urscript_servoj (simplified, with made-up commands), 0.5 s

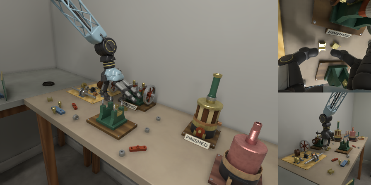R joints -28 53 -40 102 27 36 69, 729 -74 900, 0 -26 -97, 0 -97 26, 33, tips 0 -30 158, 30 124 157, 0 27 160, -30 125 157. Torso joints 568. Base. Camera 68 -464 1253, 87 35 -36, 40 -91 9
servoj([-0.4944, 0.9218, -0.6899, 1.7827, 0.4697, 0.6305, 1.2080])
rq_move(199)
set_thumb([0.000, -0.030, 0.158])
set_index([0.030, 0.124, 0.157])
set_middle([0.000, 0.027, 0.160])
set_ring([-0.030, 0.125, 0.157])
set_torso([0.568])
set_base([0.000, 0.000, 0.0000])

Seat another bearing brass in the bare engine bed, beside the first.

servoj([-0.4821, 0.9426, -0.6763, 1.7784, 0.4826, 0.6130, 1.2084])
set_ring([-0.030, 0.124, 0.157])
set_base([0.000, 0.000, 0.0002])
